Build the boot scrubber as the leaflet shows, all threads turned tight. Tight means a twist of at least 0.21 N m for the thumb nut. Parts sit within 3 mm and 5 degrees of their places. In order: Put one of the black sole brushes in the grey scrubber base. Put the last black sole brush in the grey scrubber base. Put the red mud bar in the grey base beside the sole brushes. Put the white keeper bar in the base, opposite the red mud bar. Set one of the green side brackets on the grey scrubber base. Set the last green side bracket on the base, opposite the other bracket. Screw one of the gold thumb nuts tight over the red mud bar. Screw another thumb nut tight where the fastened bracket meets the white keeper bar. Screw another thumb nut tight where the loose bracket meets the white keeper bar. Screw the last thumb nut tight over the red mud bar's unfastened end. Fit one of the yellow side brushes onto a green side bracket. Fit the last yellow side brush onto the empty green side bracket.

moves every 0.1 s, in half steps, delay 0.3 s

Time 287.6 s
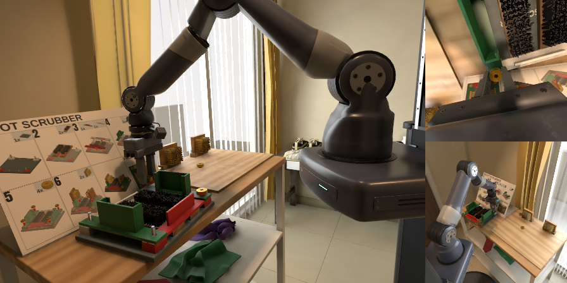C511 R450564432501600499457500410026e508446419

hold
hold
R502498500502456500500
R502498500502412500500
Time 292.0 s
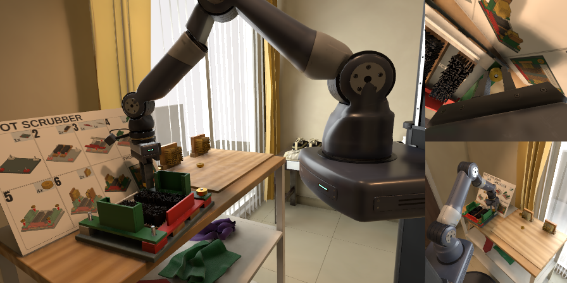C511 R449567432501600501456499590026e507448418

R502498500502508502500
hold
hold
hold
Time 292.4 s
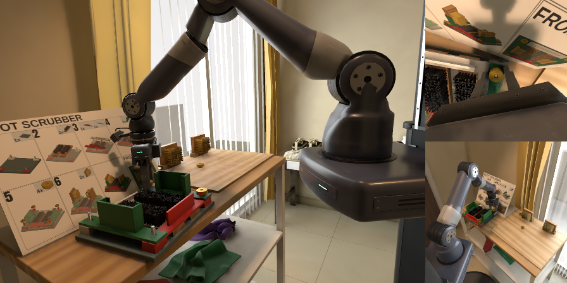C511 R449567432500600502496498600036e507448418

hold
R502498500500454498500
R502498500500406498500
R502498500500388500500
R502498500500390500500
R502500500500388500500
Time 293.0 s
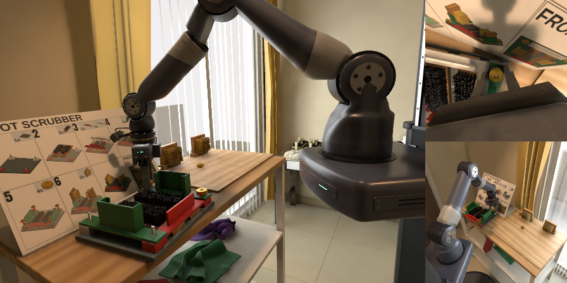C511 R449567432500600502472499596036e507448418

R500500500500388498500
R502498500500388498500
R502498498500386500500
R502498500500388500500
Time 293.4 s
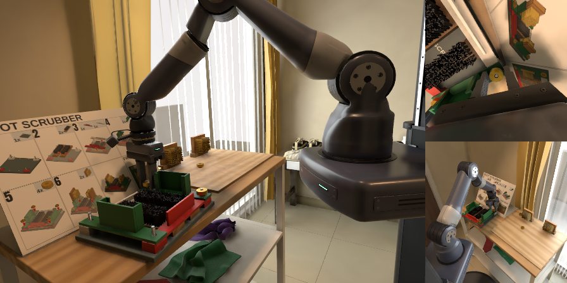C511 R449567432500600501411499545036e507448419

R502498500502390500500
R502498500500390500500
R502498500500388500500
R502500500500390498500
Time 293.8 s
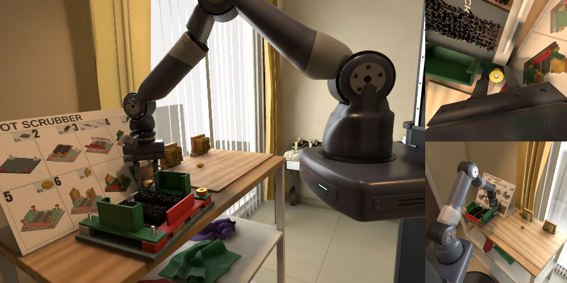C511 R449567432500600500407500463036e507448419

R502500500502390498500
R502498500502388500500
R502498500500388500500
R502498500500388500500
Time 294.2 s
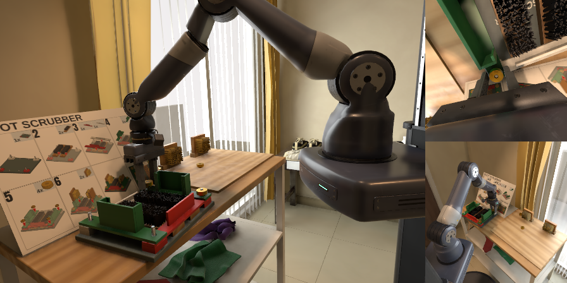C511 R450567432500600500455500411036e507448419

R502500500500388498500
R502498500502388498500
R500498500500388500500
R502498500500388500500
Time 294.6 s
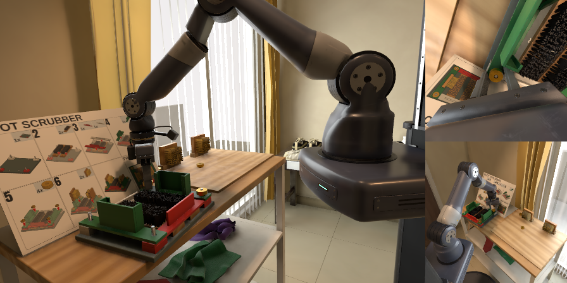C511 R450567432500600500537500407036e507448419

R502500500500390500500
R502498498502388500500
R502498500502386500500
R502498500500386498500
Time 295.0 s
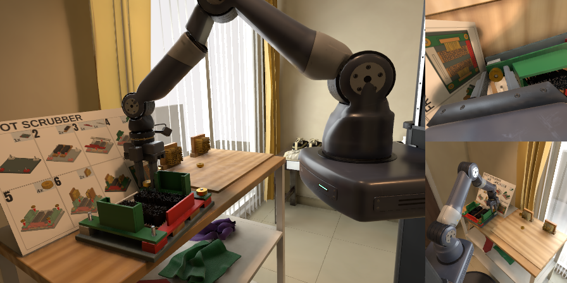C511 R450567432501600500597499474036e507448419

R502498500500398498500
R502498500500436500500
hold
hold
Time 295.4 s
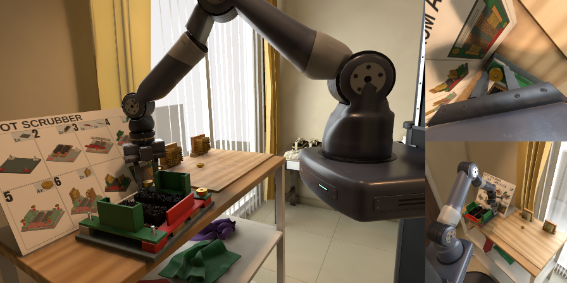C511 R450567432501600501588498547036e507448418

R502500500500500500464
hold
hold
R502498500
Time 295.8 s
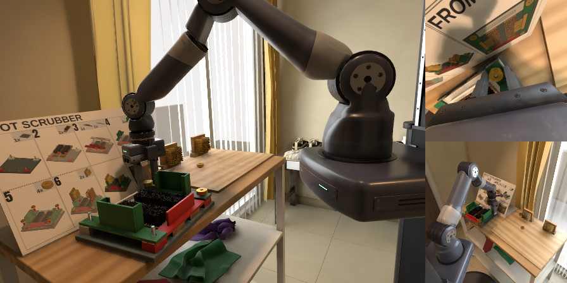C511 R450567432501600501571499570036e507448418

R502498500500508500500
R502498500500546502500
R502498500500588502500
R502498500500608502500
